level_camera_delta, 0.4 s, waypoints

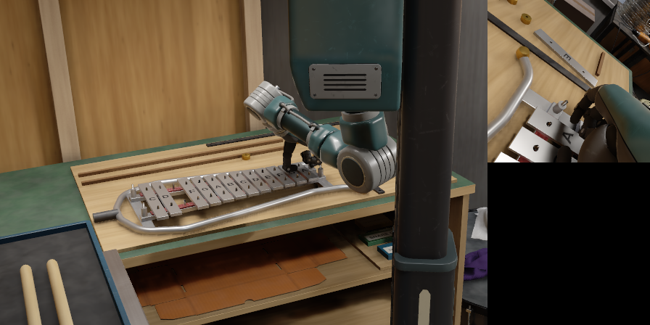R 112 654 1595, -2 100 4, 93 0 37, 18, tips 17 24 107, 17 70 108, 6 43 72, -10 43 62, -22 40 56. Base. Camera 692, -2 37 93, 100 5 0

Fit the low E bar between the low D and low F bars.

R537467528496493504499t500500500i500500500m500500502r500499502l500500502 B500500500
